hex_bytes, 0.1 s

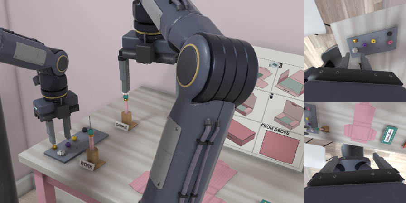R -5 412 884, 0 100 0, 93 0 -36, 110. L -263 652 1103, 0 100 0, 81 0 58, 34. Base. Camera 717, -1 44 90, 100 1 0

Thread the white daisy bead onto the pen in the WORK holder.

8008008008008008000007FD7FE83C8037F77EAB0F800800800
